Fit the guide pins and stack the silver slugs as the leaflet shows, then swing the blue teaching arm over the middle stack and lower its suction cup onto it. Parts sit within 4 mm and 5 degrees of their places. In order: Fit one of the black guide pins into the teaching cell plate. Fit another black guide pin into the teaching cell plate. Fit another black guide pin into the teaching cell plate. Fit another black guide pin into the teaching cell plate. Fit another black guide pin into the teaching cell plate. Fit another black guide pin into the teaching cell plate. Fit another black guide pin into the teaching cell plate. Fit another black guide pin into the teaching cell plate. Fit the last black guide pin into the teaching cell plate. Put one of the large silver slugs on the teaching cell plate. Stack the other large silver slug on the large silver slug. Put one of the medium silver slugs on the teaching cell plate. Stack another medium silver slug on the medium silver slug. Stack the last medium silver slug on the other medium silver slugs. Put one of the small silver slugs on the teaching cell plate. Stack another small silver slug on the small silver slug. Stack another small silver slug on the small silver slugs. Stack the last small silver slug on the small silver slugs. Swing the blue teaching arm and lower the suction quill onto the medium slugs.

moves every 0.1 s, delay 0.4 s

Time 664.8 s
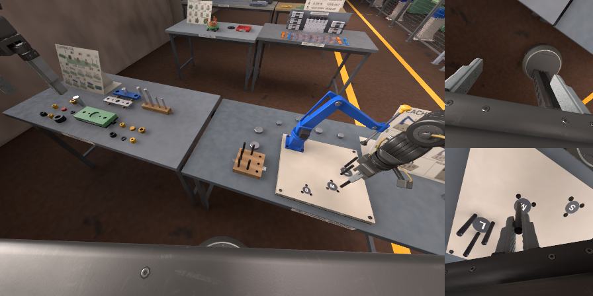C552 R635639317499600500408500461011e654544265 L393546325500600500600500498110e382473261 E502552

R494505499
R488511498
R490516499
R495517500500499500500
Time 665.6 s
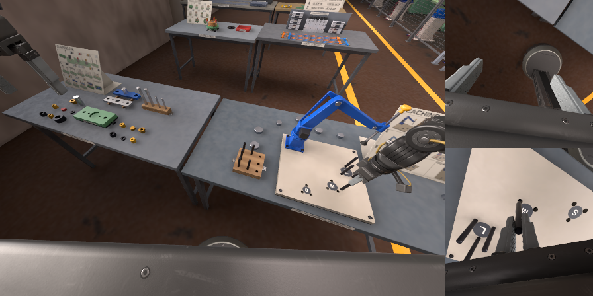C552 R634643315500600500408500461011e654546265 L393546325500600500600500498110e383473261 E502552

R500508500
R500503500
hold
hold
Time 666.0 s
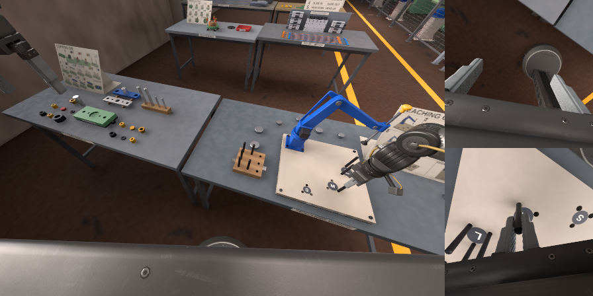C552 R634649315500600500408500460011e654549267 L393545325500600500600500498110e383473261 E502552

hold
R500500500500500500517
hold
hold
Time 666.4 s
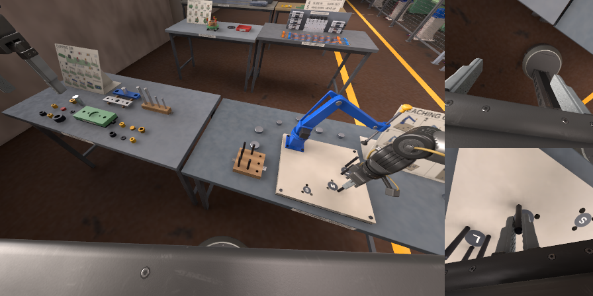C552 R634651315500600500408500460011e654549268 L393545325500600500600500498110e383473261 E502552

hold
hold
hold
hold
hold
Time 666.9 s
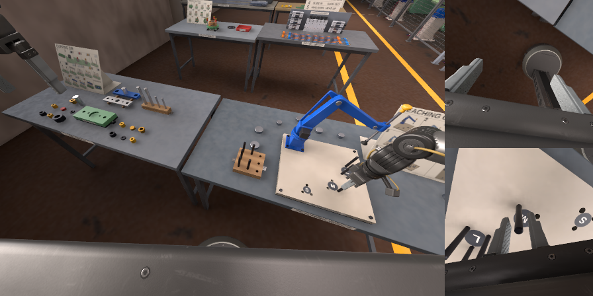C552 R634651315500600500408500460028e654549268 L393545325500600500600500498110e383473261 E502552

R500487500
R499475501
R494471503
R487475506
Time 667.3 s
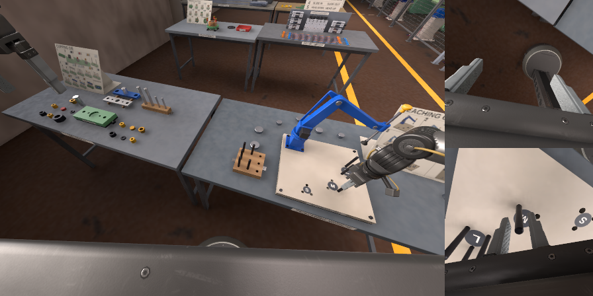C552 R634651315500600500408500460028e654549268 L393545325500600500600500498110e383473261 E502552

R473483515
R459491523
R449498528e478493547
R446500530
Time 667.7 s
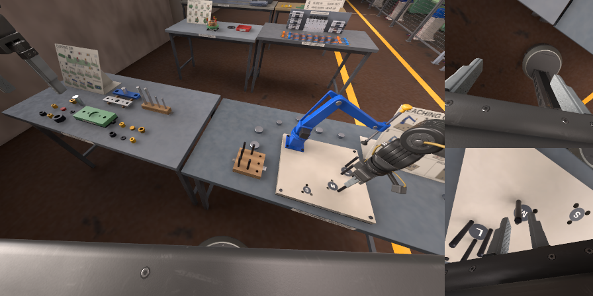C552 R633644316500600501408500460028e654547266 L393545325500600500600500498110e383473261 E502552

R445500530
R446500528
R446499528
R446498529e461497543
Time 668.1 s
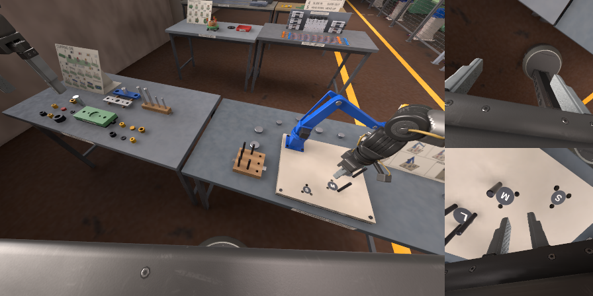C552 R619640324500600500408500460028e649545278 L393545325500600500600500498110e383473261 E502552

R446498529
R446499529
R446499529
R447499529
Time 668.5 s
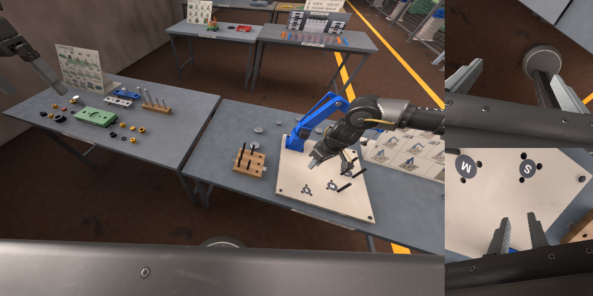C552 R597640335500600500408500460028e636545297 L393546325500600500600500498110e382473261 E502552

R447498529e449499529
R447498528
R447497529
R448499527
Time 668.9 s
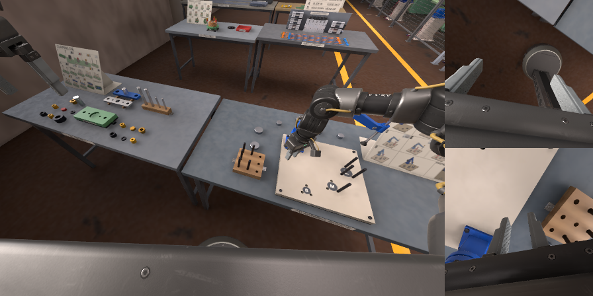C552 R575640347500600500408500460028e618545313 L393546325500600500600500498110e382473261 E502552

R456503524
R467509518
R482518510
R494526503
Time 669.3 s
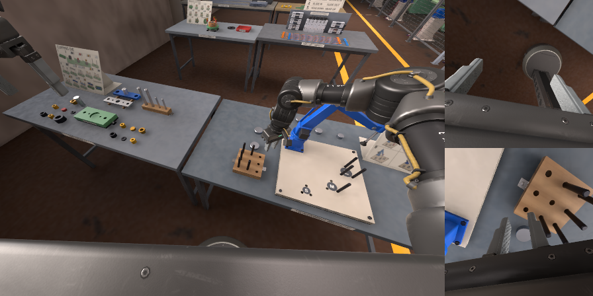C552 R553639358500600500408500460028e596546323 L393546325500600500600500498110e382474261 E502552

R500527501
R501523500
R501513500
hold
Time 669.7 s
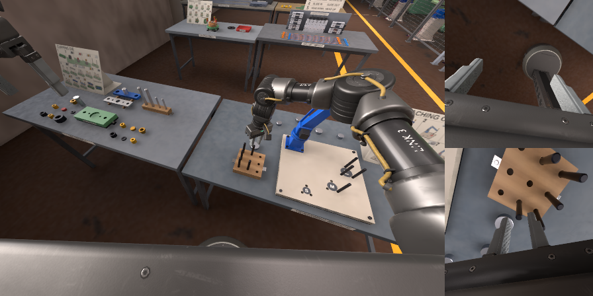C552 R539643366500600500408500460028e579550327 L393547325500600500600500498110e383474261 E502552

hold
hold
hold
R500500500500500500472
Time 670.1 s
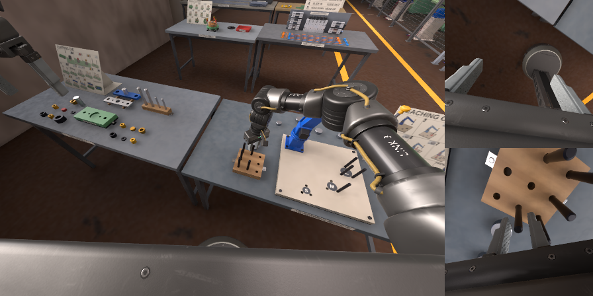C552 R539652366500600500408500460028e577556327 L393546325500600500600500498110e382474261 E502552

hold
hold
hold
hold
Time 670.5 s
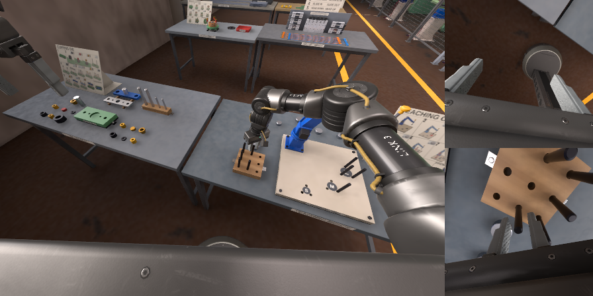C552 R539652366500600500408500460028e578556327 L393546325500600500600500498110e382474261 E502552

hold
R500493500e501492500
R500482500e502483501
R502473499e507480500
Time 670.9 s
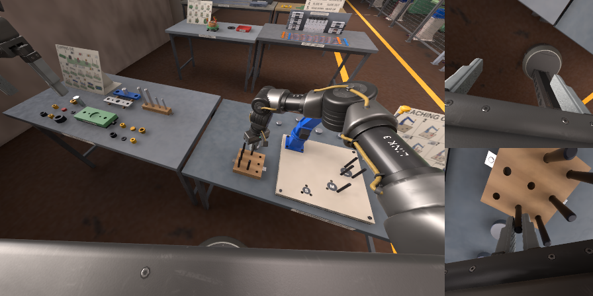C552 R539652366500600500408500460011e578557327 L393546325500600500600500498110e382474261 E502552

R505471497
R515477493
R530486488
R543494483
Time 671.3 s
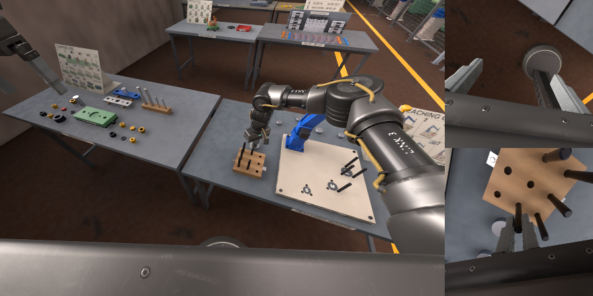C552 R539647366500600500408500460011e578553327 L393546325500600500600500498110e383473261 E502552

R551497480
R555498478e551492480
R555498477
R554497477
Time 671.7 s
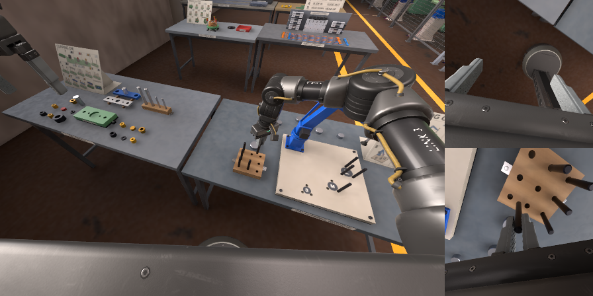C552 R547639363500600500408501460011e587547326 L393546325500600500600500498110e383473261 E502552

R554497478
R556499477499501500500
R555499477
R555499478e537497467
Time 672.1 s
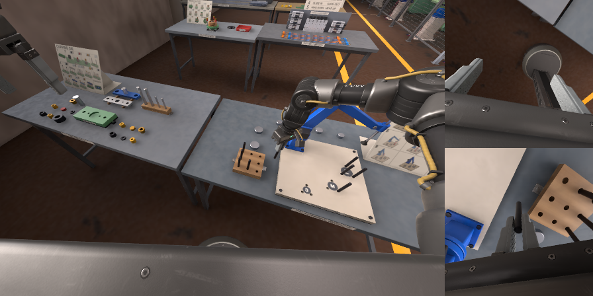C552 R569638354500600501408500460011e607544318 L393545325500600500600500498110e383473261 E502552

R554500478e537496464
R554501478e533498464
R554502477
R554501478
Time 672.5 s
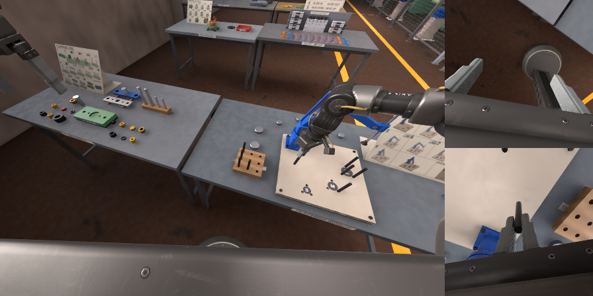C552 R591638345500600500408500460011e626543306 L393545325500600500600500498110e383473261 E502552

R553502478
R547502481
R536502485
R522501491
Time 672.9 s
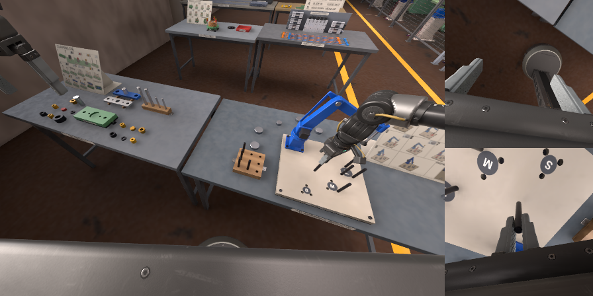C552 R614639336500600500408500460011e640543291 L393546325500600500600500498110e383473261 E502552

hold
hold
hold
R500500500
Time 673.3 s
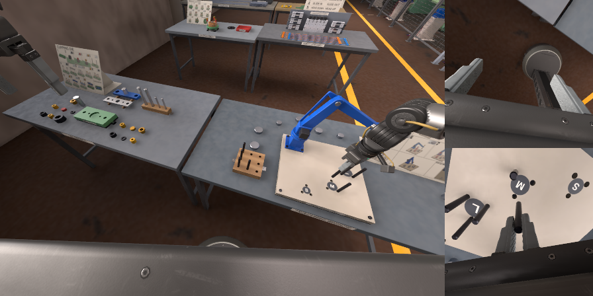C552 R631640330500600500408500461011e648545279 L393546325500600500600500498110e382473261 E502552

R501501499
R501508498
R502515498
R501517499
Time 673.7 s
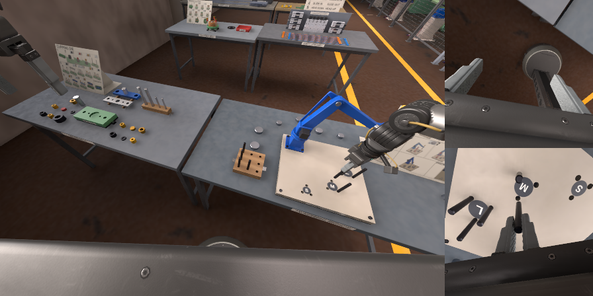C552 R632640329500600500408500460011e650545277 L393546325500600500600500498110e383473261 E502552

R501514499e499504502
R500513500e498502504
R500513499
R499513500
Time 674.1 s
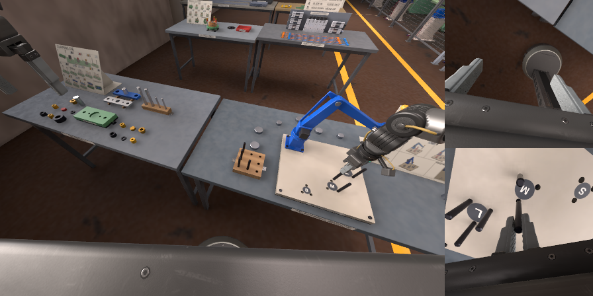C552 R633644329500600500408500461011e649546277 L393546325500600500600500498110e382473261 E502552

R500513499
R500508500
hold
hold
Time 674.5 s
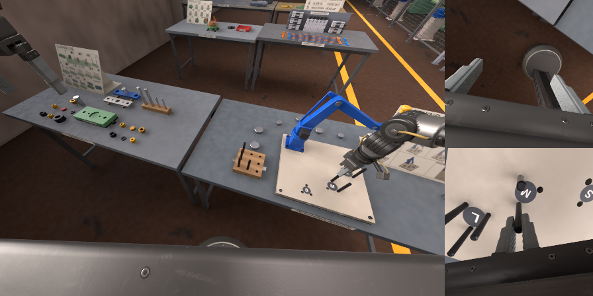C552 R633649328500600500408500461011e649548279 L393546325500600500600500498110e383473261 E502552

R500500500500499500517
hold
hold
hold
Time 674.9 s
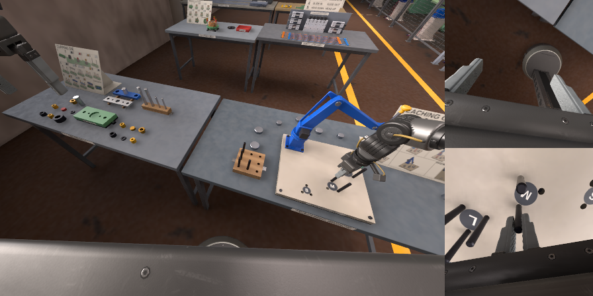C552 R633652329500600500408500461011e648550280 L393546325500600500600500498110e383473261 E502552

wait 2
R500487500
R499476500
R495471500
R487475501
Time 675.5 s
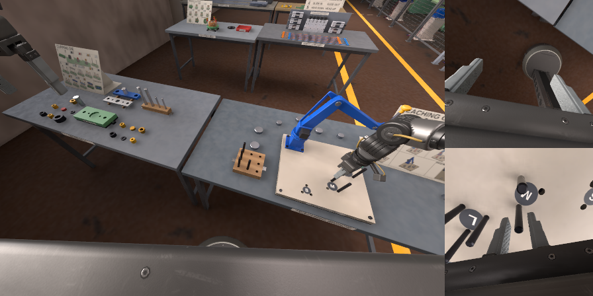C552 R633652328500600500408500460028e648550280 L393546325500600500600500498110e383473261 E502552

R471483504
R456492507e488495521
R446498509500500500500e484495528
R442499510e480497532
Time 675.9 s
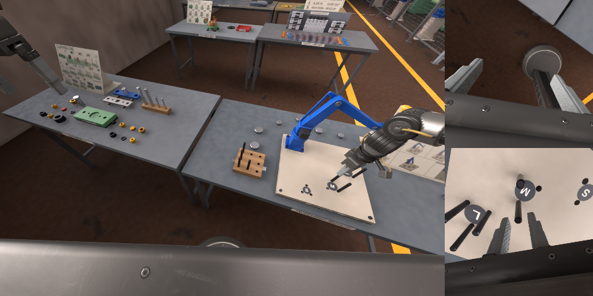C552 R632645328500600500408500460028e649547278 L393546325500600500600500498110e382473261 E502552

R441500509e475500535
R441499509e472500536
R442499508e469499536
R442498508
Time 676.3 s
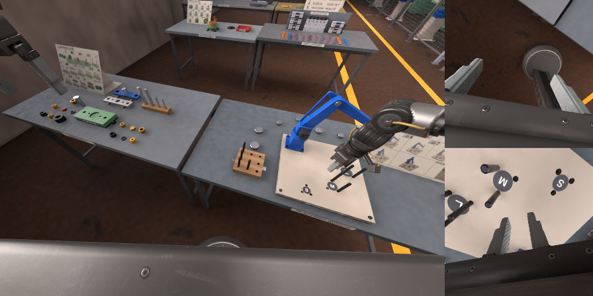C552 R617640331500600500408500460028e645544285 L393546325500600500600500498110e382473261 E502552

R442499509
R442499509
R442499509e457500532
R442499509
